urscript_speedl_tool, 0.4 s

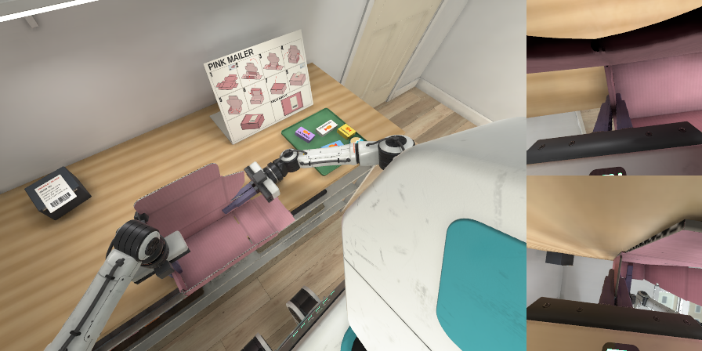R -96 699 330, -79 24 -56, 57 -1 -82, 2. L -222 714 148, 0 100 0, 82 0 57, 9. Base. Camera 744, 2 84 54, 100 -3 0

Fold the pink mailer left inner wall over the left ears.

speedl(in_tool([0.000, 0.000, 0.000, 0.00, 0.00, 0.00]), a=5) # right
rq_move(255) # right
speedl(in_tool([-0.001, 0.002, 0.025, -0.02, 0.00, -0.02]), a=5) # left
rq_move(239) # left
set_base([0.000, 0.000, 0.000])
